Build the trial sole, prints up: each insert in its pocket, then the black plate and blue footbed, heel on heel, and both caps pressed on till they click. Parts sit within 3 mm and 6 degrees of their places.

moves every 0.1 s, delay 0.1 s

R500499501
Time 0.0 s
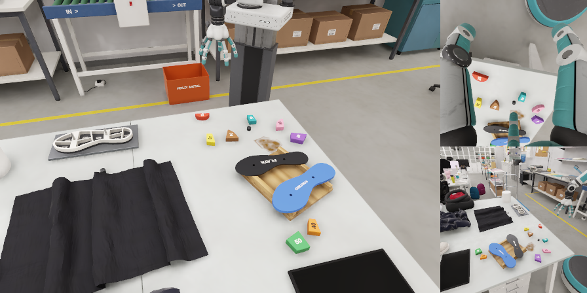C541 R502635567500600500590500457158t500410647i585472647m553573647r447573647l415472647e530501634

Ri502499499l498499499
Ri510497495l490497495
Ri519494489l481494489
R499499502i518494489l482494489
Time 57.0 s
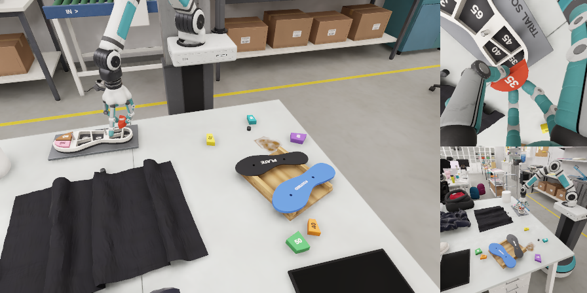C541 R407665478500600500598500518028t500476647i603466636m513517647r487517647l396467637e442536547

R501511502
R501518502
R501522501
R501520501
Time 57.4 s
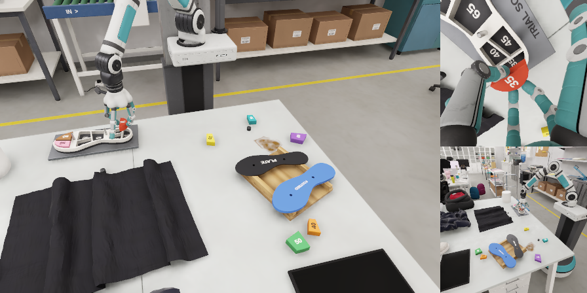C541 R407670478500600500598500518028t500476647i603466636m513517647r487517647l396467637e441538545

R501514501500500500500
R500508502
R500505502
R500504501
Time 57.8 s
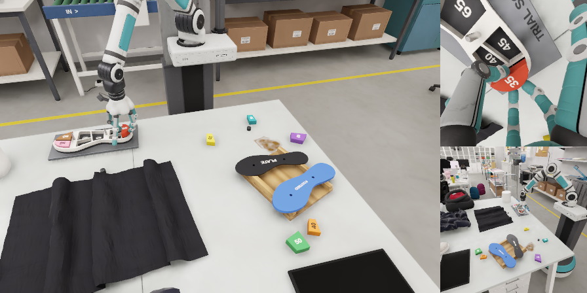C541 R407677478500600500598500518028t500476647i603466636m513517647r487517647l396467637e439541542

R500505501
R500504501
R501503501
hold
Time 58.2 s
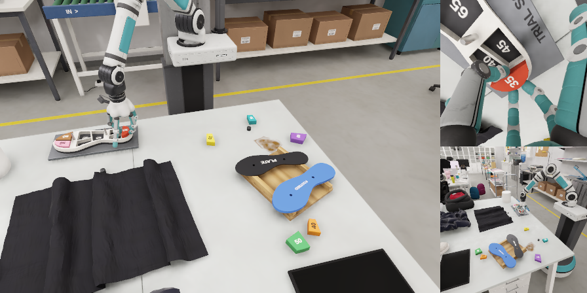C541 R407679479500600500598500518028t500476647i603466636m513517647r487517647l396467637e439543541

hold
hold
R500500501t500502499m500499500r500499500l498499499
R500500501500499500500t500501500m500500501r500500501l499500500
Rt500499500m500501500r500501500
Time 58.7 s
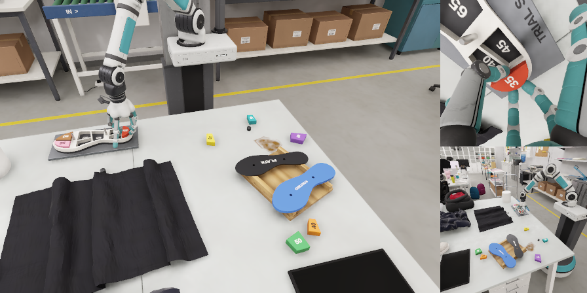C541 R407680478500600500598500518028t500476647i603466636m513517647r487517647l395467637e439543541

Rt500499500m501501500r499501500
Rt500499500
R500499501t500498500m502502500r499502500
R500494501t500494500m504505500r496505500
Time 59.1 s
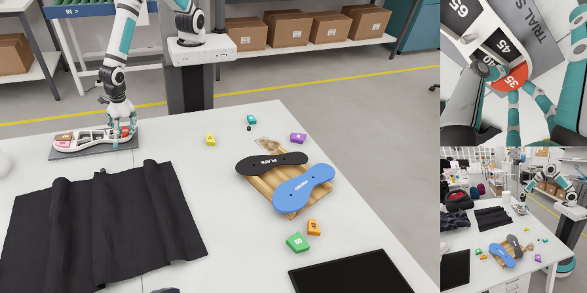C541 R407680478500600500598500519030t500475647i603466636m513518647r487518647l396467637e439543541

R501489502t500490500i505499497m507509500r494508500l495498496
R508488503t500490500i507498495m507510500r493509500
R517490505500499500500t500490500i507498494m507510500r493510500l496498496
R532495509t500493500i505499496m505508500r495508500l496498496
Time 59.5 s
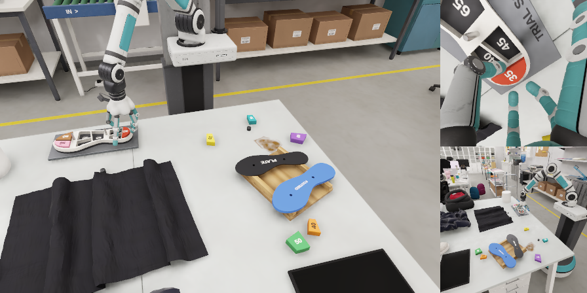C541 R408676479500600500598500519047t500466647i607465634m519525647r482524647l393466635e440541542

R547497513500499500500
R560499517r498503500l493497493
R567499518500498500500
R569499519l493498494
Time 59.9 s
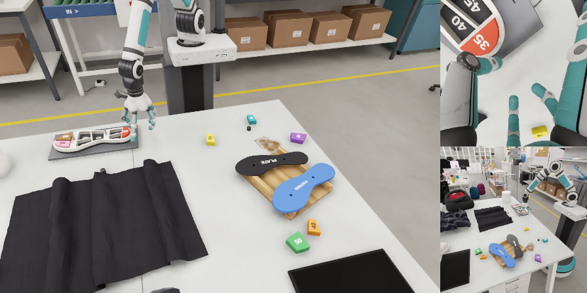C541 R427675484499600500598501520064t500459647i613464629m523532647r477532647l393465634e450535546

R569499519500498499500l496499496
R569499519500498499500i500500499l496499496
R569499519
R569499519500498499500l498499498
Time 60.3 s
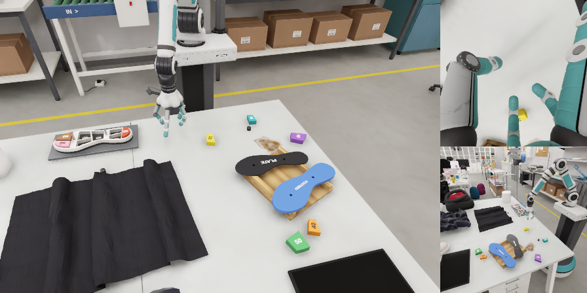C541 R458675492499600500597501523065t500459647i612464630m524533647r476533647l390464632e464529550

R569500519i504498496
R568500518500498499500i504498496
R568499518l496499496
R569499518500499499500i501500499
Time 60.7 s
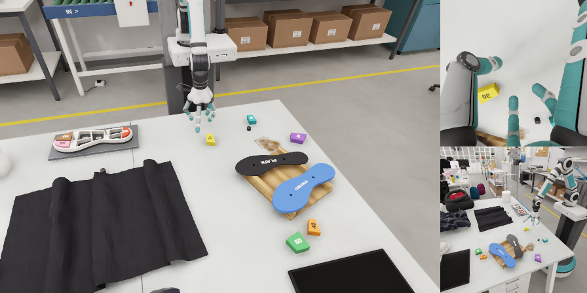C541 R488675500499600500597501526065t500459647i612464630m524533647r476533647l390464632e477527554

R569499518500498498500
R569500518
R568500518501499499500
R561499516501498499500
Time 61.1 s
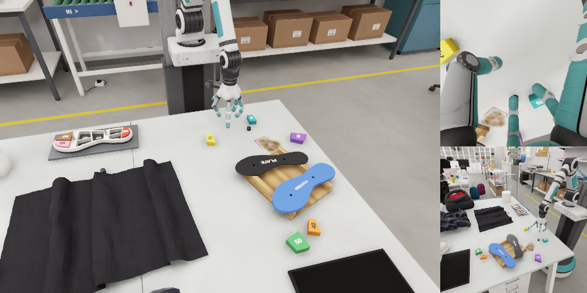C541 R519675508499600499596501528065t500459647i613463629m524533647r476533647l390464632e491528558

R552499513
R536499509
R521499505
R509499502
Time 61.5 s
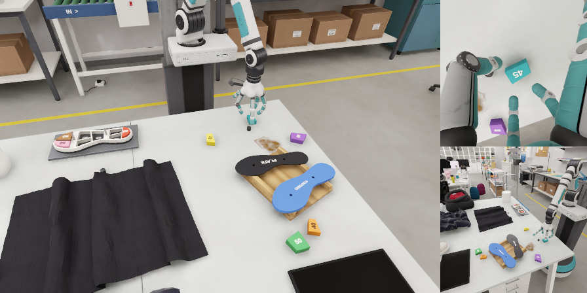C541 R541675514499600500596501530065t500459647i613464629m524533647r476533647l390464632e501531560

R502499501
hold
hold
hold
hold
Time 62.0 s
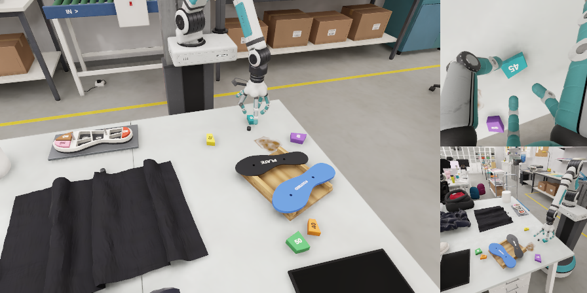C541 R544675514500600500596500530065t500459647i613464629m524533647r476533647l390464632e502531560

R497499500
hold
hold
hold
R499503501500499500500t500505500m498497500r502497500l497499497
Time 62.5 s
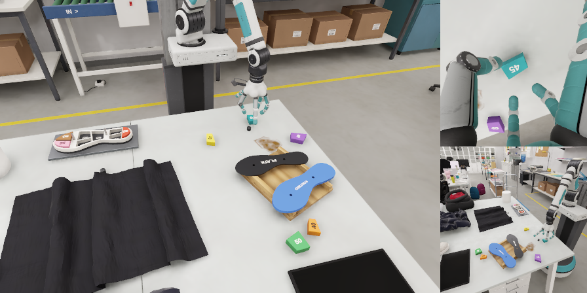C541 R543675514500600500596500530065t500459647i613464629m524533647r476533647l390464632e502531560

R499508501500498500500t500506500m497496500r503496500
R499514500500498500500t500506500m497496500r503496500
R499518500t500506500m497496500r503496500
R498518501t500506500m497496500r503496500
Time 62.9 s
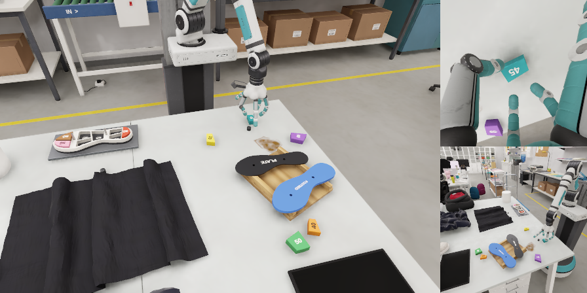C541 R544679514500600500595500532056t500465647i613464629m521530647r478530647l390464632e504533558

R499515501t500506500m497496500r503496500
R499509501t500506500m497496500r503496500
R499504500t500506500m497496500r503496500
Rt500506500m497496500r503496500
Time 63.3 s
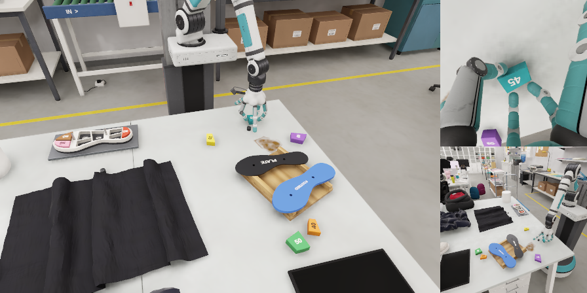C541 R543686514500600501595500532044t500472647i613464629m518525647r482525647l390464631e507537554

Rt500506500m497495500r503496500
R499499501t500506500m497495500r503496500
Rt500502499m499499499r501499499
Rt500504497i498501502m498498498r502497498l499500499
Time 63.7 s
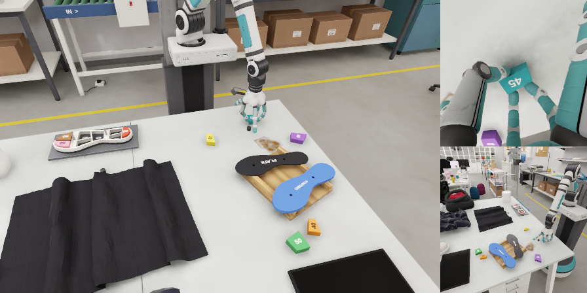C541 R543686514500600500595500532035t500477648i613464629m516522647r484522647l389464631e507537554

R499494501t500504497i496501504l501500500
R498485500i495501504l502500501
R493472499500501500500i496501504l501500501
R484462497500504500500
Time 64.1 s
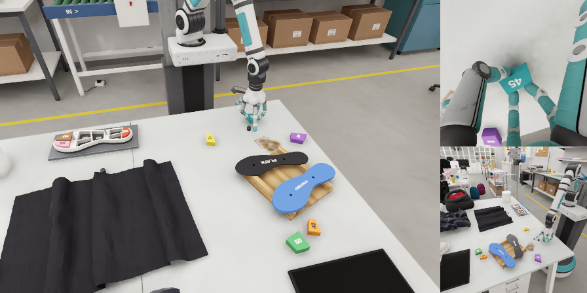C541 R543684514500600500595500532034t500478647i610464632m515522647r485522647l393465634e506536556

R469461494500508500500i497501502m499497499
R455466490500512500500
R442477487500516500500
R434488486500518500500i498501501r501497499
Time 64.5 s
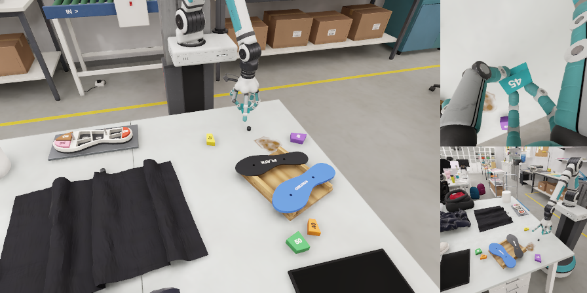C541 R531668511500600500598500521034t500478647i605466635m515522646r485522647l392465634e493526563

R431495485500519501500
R430498485500520501500
R430500485500520501500
R430500484500519501500
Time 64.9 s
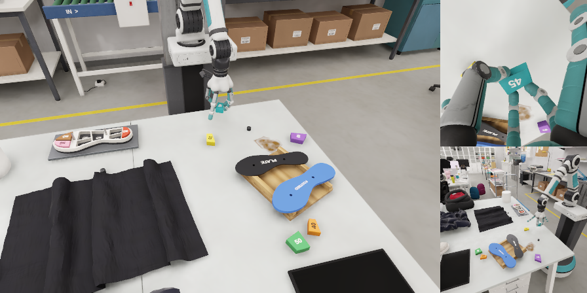C541 R502665504501600501600499492034t500478647i603467636m515521646r484522647l392465634e480523564

R429500484500519501500
R429500485499519501500
R430500485499519501500
R430500484500520501500
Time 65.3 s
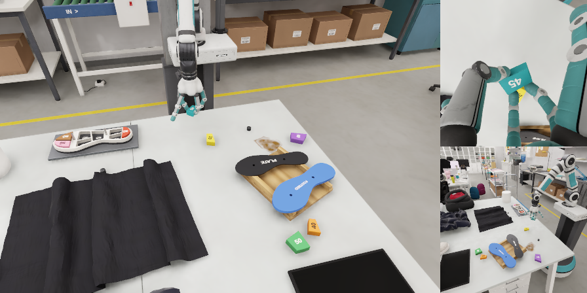C541 R472665498501600500593499463034t500478647i603467636m515521646r484522647l392465634e469523561

R430500484500520501500
R430500484500519501500
R429500484500519501500
R429500484500519501500
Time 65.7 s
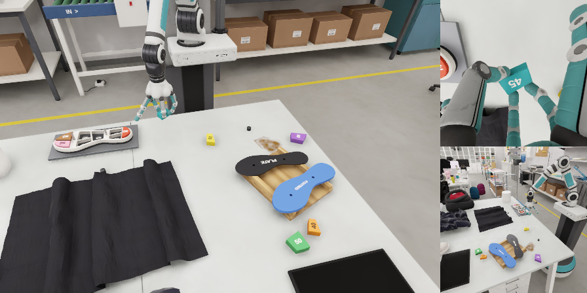C541 R441665491501600500578499438034t500478647i603467636m515521646r484522647l392465634e457526556

R430500485500519501500
R432500485500519502500
R438500486500518502500
R448500488500515501500
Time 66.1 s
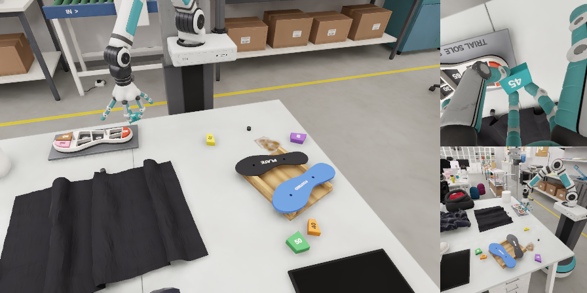C541 R411665484501600501557500418034t500478647i603467636m515521646r484522647l392465634e444533550

R464500492499510501500
R479500496499506501500
R491499499
hold
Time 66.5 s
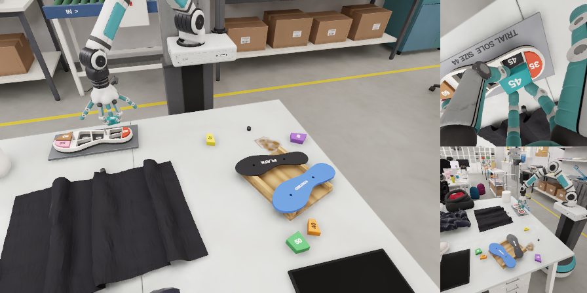C541 R394665480500600500543500410034t500478647i603467636m515521646r484522647l392465634e436539547

hold
R501499501
hold
hold
R502499501
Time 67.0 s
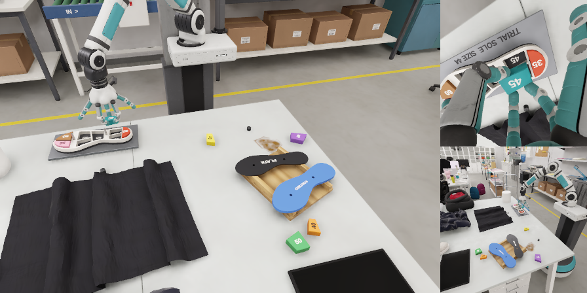C541 R393665479500600500542500409034t500478647i603467636m515521646r484522647l392465634e436539547

hold
hold
R501499502
hold
hold
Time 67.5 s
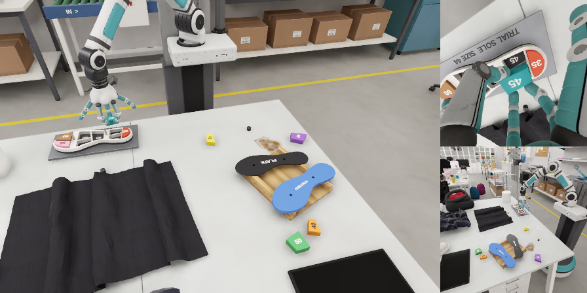C541 R394665480500600500542500409034t500478647i603467636m515521646r484522647l392465634e436539547

R500504502500501500500
R500511502
R500518502
R500521502
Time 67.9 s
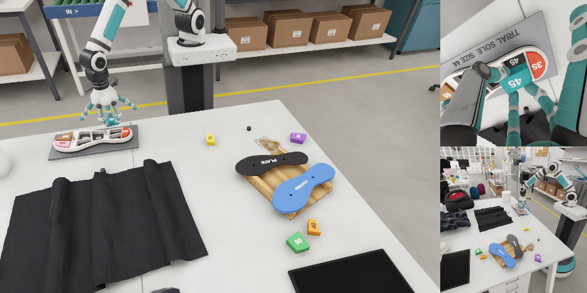C541 R394668480500600500542500409034t500478647i603467636m515521646r484522647l392465634e435540546

R500519502
R500514502500501500500
R500508502
R501505501
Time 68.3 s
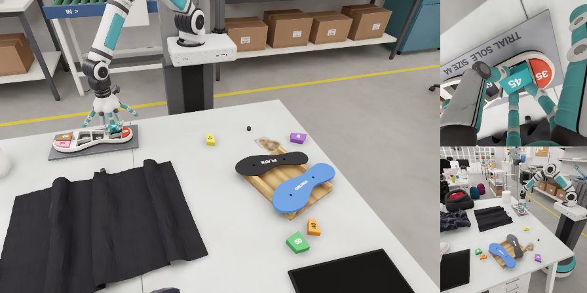C541 R393676480500600500541500409034t500478647i603467636m515521646r484522647l392465634e433544543

R501504501
R501505501
R500505501
R500503501
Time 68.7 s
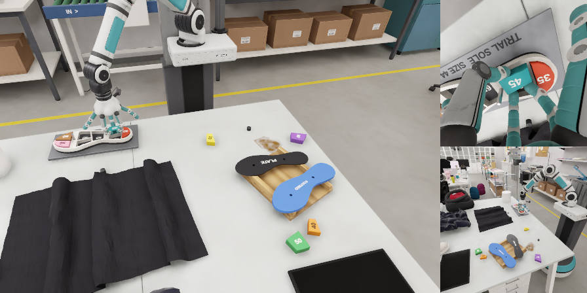C541 R394679480500600500541500409034t500478647i603467636m515521646r484522647l392465634e432545542

hold
hold
R501500502500499500500t500501500m499499500r500498500
Rt500499500m500499500r500499500
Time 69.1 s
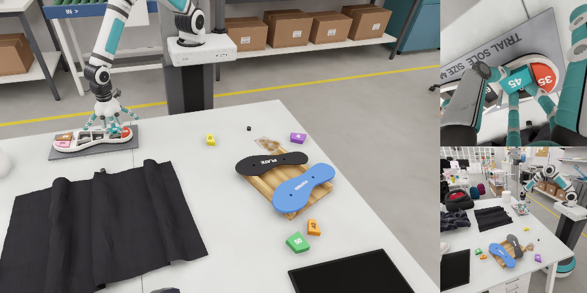C541 R393680480500600500541500409034t500478647i603467636m515521646r484522646l392465634e432546541

Rm501500500r500501500
R500500501m501501500r500501500
Rt500500499r499502500
R501498501500499500500t500499500m502502500
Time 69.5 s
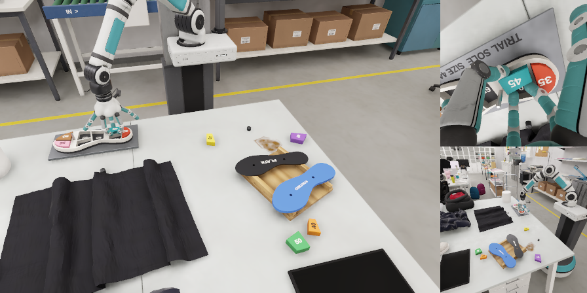C541 R393680480500600500542500409036t500476647i603467636m516522646r484522646l392465634e432546541

R501493501t500494500m504505500r496506500
R503486501500499500500t500489500i505498497m506508500r494508500l498499498
R512478502500496500500t500488500i506498495m507509500r493509500l496499497
R524473502500491500500t500488500i507498495m507509500r493509500l496499496
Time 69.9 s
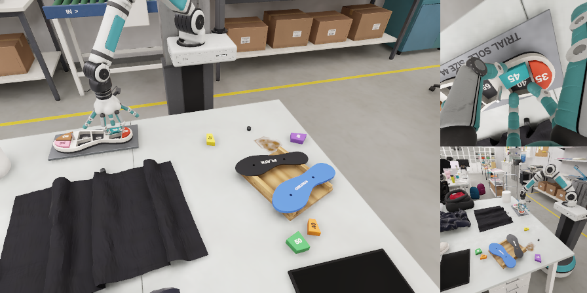C541 R395676480500600500543500410050t500468647i607465635m520527646r480528646l392465633e433544543

R541479501500485500500t500489500i504499496m507509500r493509500
R555489500500480500500t500489500i503499498m507510500r493509500
R565496501500476500500t500491500i504499496r495507500
R569498502500474500500m503504500l499500499
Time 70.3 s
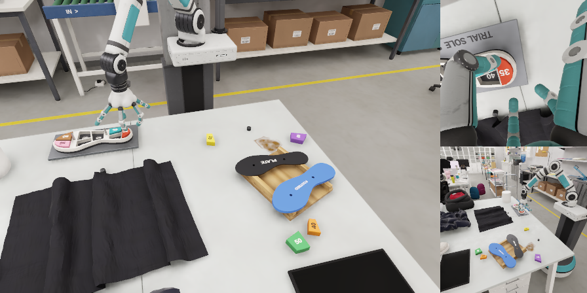C541 R414669480500600500564501424077t500455647i610464632m528538647r472538647l388464630e443536546

R571499502500474499500m501501500r500501500
R571499501500474499500
R570499501500474499500
R570499502500474499500
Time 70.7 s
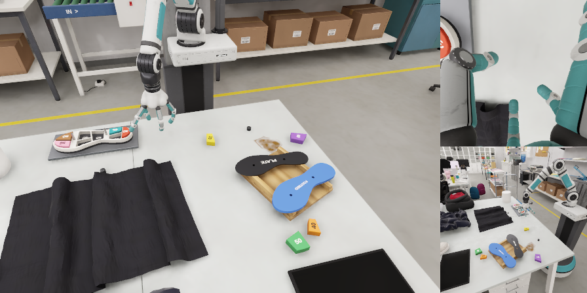C541 R445669480499600500589501455083t500451647i613464629m529540646r471540646l388464629e457531548

R570499501500474499500
R570499501500474499500
R570499501500474499500
R570499501500474499500
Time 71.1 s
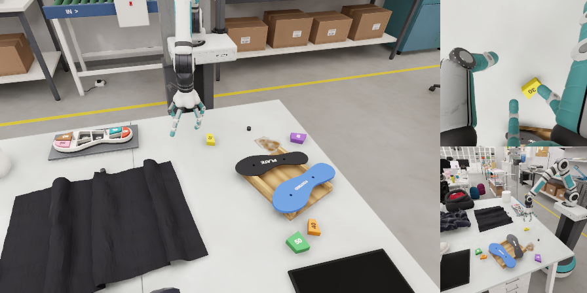C541 R476669481499600500600501493083t500451647i613464629m529540646r471540646l387464629e470530549

R570500500500474499500
R570500500500474499500
R570499500500474499500
R569499501500473499500
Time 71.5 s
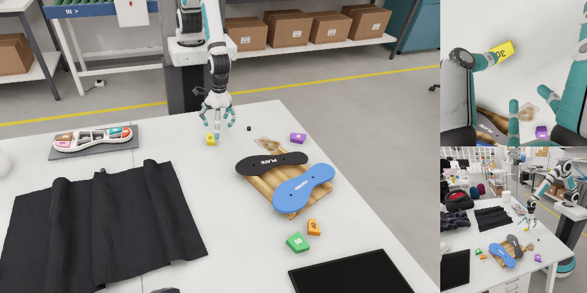C541 R508669481499600500595501533083t500451647i613464629m529540646r471540646l387464629e483532548

R569499501500474499500
R569499500500474499500
R569499500500474499500
R569500500500474499500
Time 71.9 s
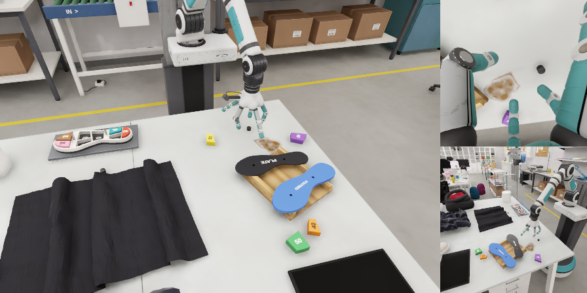C541 R539669481499600500574501567083t500451647i613464629m529540646r471540646l387464629e497538547

R570500501500474499500
R569499501500474499500
R568498501500474499500
R565500500500475499500
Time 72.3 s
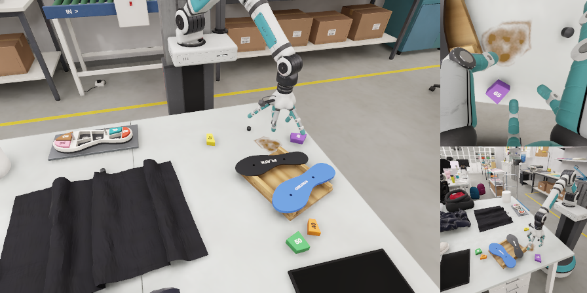C541 R570669481499600500542500591083t500451647i613464629m529540646r471540646l387464629e512548545

R555506500500479499500
R542511501500484499500
R525513501500491498500
R511512500500496498500
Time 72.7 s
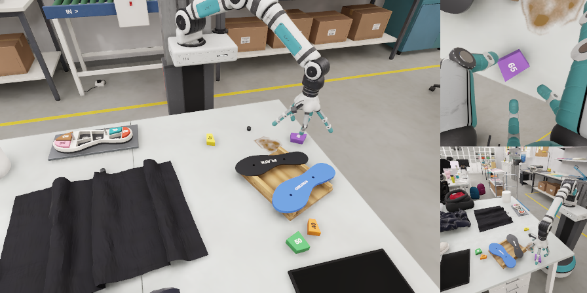C541 R592672482499600500513500599083t500451647i613464629m529540646r471540646l387464629e525563544

R502507500
hold
R499499501499500500500
hold
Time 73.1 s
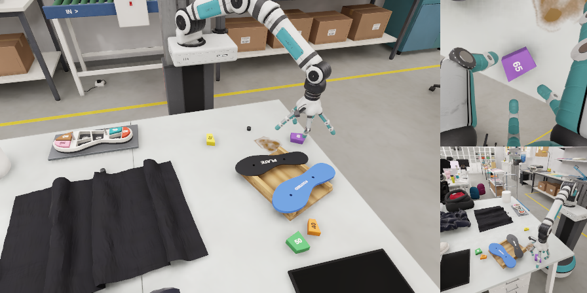C541 R594675481500600500512500599083t500451647i613464629m529540646r471540646l387464629e527567543

hold
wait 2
R497498500
R496498500
hold
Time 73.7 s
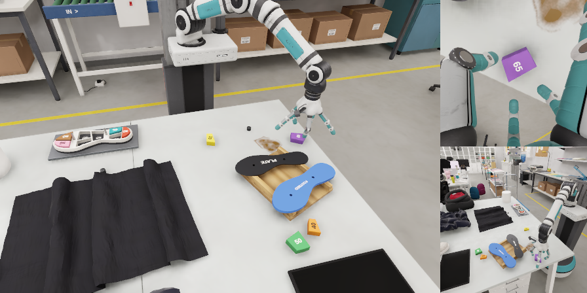C541 R594675481500600500511500599083t500451647i613464629m529540646r471540646l387464629e527566543

hold
hold
R499503501500501500500t500503500m498498500r501498500
R500508501500502500500t500506500m497496500r503496500
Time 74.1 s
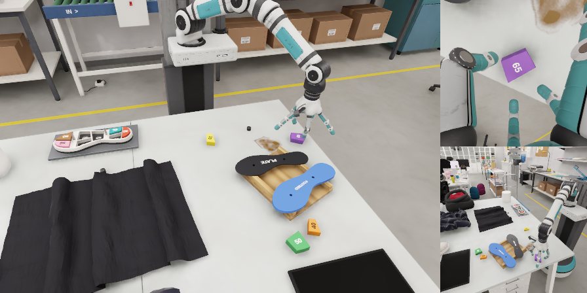C541 R594675481500600500512500599083t500451647i613464629m529540646r471540646l387464629e527566543

R500514501
R499517501500501500500t500506500m497496500r503496500
R499517501t500506500m497496500r503496500
R499514501t500506500m497496500r503496500
